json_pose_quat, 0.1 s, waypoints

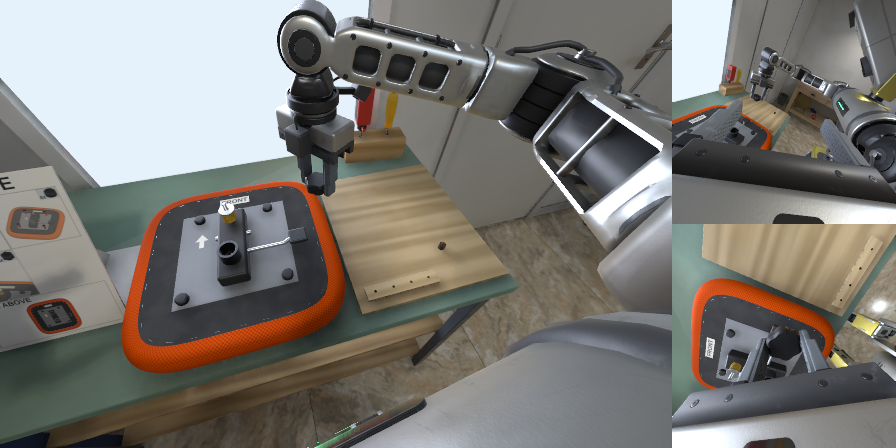R 447 -124 217, 0 1 -100, -87 -49 0, 43. L 277 279 416, 21 -98 -7, -96 -22 17, 110. Base. Head -21 50. Camera 112 -28 516, 60 -23 -77, -36 -93 0
{"right": {"position": [0.447, -0.124, 0.217], "rotation": [0.002, -0.863, 0.506, 0.002], "gripper": 0.043}, "left": {"position": [0.277, 0.279, 0.416], "rotation": [0.474, 0.607, -0.409, 0.490], "gripper": 0.110}, "base": [0.000, 0.000, 0.000], "head": [-0.371, 0.873]}

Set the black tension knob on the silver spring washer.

{"right": {"position": [0.484, -0.042, 0.231], "rotation": [0.005, -0.981, 0.193, -0.001], "gripper": 0.033}, "left": {"position": [0.276, 0.279, 0.416]}, "head": [-0.366, 0.872]}
